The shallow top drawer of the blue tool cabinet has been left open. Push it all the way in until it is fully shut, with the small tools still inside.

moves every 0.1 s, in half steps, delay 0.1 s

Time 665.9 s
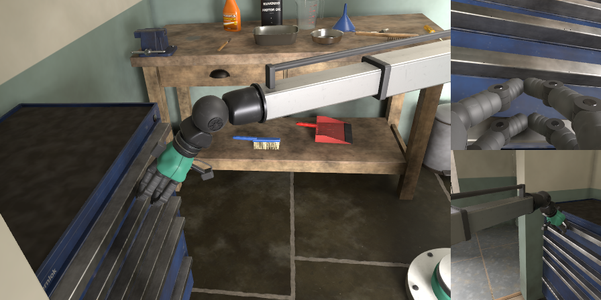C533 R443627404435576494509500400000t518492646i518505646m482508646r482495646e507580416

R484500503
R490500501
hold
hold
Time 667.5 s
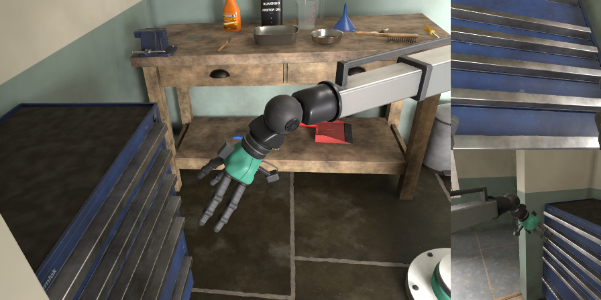C533 R480627399435576494509500400126t518425647i518574647m482575647r482425647e542580412

R512502497i500500499m500499499r500501500
hold
hold
Rm500501500
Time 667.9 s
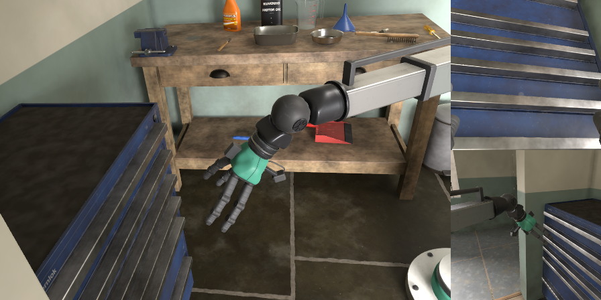C533 R482627398435576494509500400126t518426647i518574647m482573647r482426647e545580412

R500500500
hold
hold
hold
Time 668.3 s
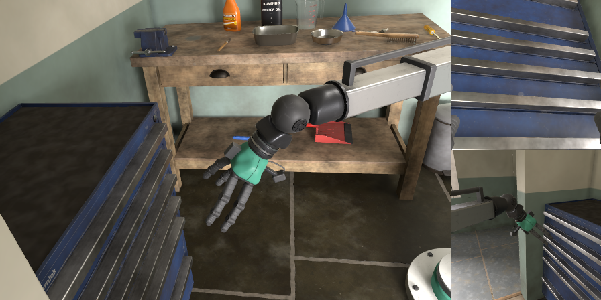C533 R482627398435576494509500400126t518426647i518574646m482574647r482426647e545580412

hold
hold
hold
hold
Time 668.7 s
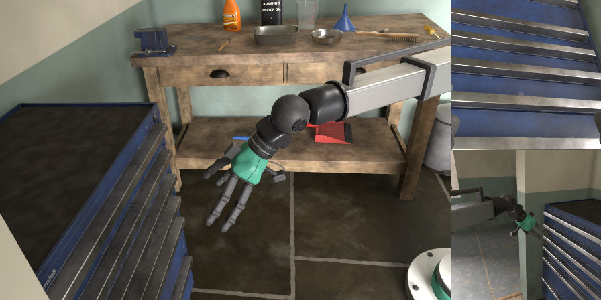C533 R482627398435576494509500400126t518426647i518574646m482574647r482426647e545580412

done
